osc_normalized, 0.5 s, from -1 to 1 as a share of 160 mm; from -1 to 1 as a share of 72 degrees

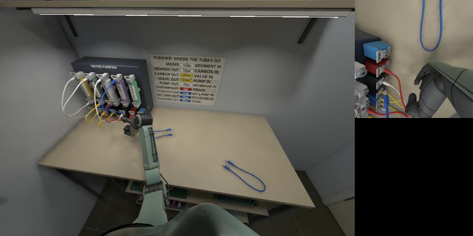R 688 -320 115, 98 15 -12, -11 -5 -99, 16, tips 22 32 129, 23 81 131, 8 52 89, -14 48 80. Base. Head -54 43. Camera 79 -67 690, 43 -59 -68, -81 -59 0

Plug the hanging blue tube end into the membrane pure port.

[0.137, -0.077, 0.167, 0.208, 0.117, -0.029, 0.72, 0.000, 0.000, 0.000, 0.000, 0.000, 0.000, 0.000, 0.000, 0.000, 0.000, 0.000, 0.000, 0.000, 0.000, 0.000, 0.000, 0.000]
